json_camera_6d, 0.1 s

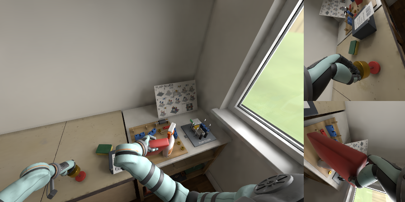R 20 220 547, 68 53 51, -6 -65 76, 0, tips 11 31 103, 16 43 104, 3 42 102. L -428 366 589, -36 72 59, -44 43 -79, 1, tips 12 -31 105, 17 -42 103, 3 -48 106. Base. Head -22 36. Camera 1486, 1 -79 -61
{"right": {"position": [0.020, 0.220, 0.547], "rotation": [-0.734, 0.546, 0.405, -0.062, -0.647, 0.760], "gripper": 0.000, "thumb": [0.011, 0.031, 0.103], "index": [0.016, 0.043, 0.104], "middle": [0.003, 0.042, 0.102]}, "left": {"position": [-0.428, 0.366, 0.589], "rotation": [0.823, 0.545, -0.162, -0.438, 0.425, -0.792], "gripper": 0.001, "thumb": [0.012, -0.031, 0.105], "index": [0.017, -0.042, 0.103], "middle": [0.003, -0.048, 0.106]}, "base": [0.000, 0.000, 0.000], "head": [-0.383, 0.627]}

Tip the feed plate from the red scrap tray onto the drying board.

{"right": {"position": [0.019, 0.219, 0.547], "rotation": [-0.733, 0.545, 0.406, -0.062, -0.649, 0.759], "gripper": 0.000, "thumb": [0.012, 0.060, 0.087], "index": [0.016, 0.029, 0.098], "middle": [0.005, 0.031, 0.096]}, "left": {"position": [-0.430, 0.373, 0.592], "rotation": [0.830, 0.528, -0.181, -0.450, 0.442, -0.776], "gripper": 0.007, "thumb": [0.013, -0.032, 0.104], "index": [0.018, -0.060, 0.108], "middle": [0.004, -0.043, 0.104]}, "base": [0.000, 0.000, 0.000], "head": [-0.381, 0.628]}
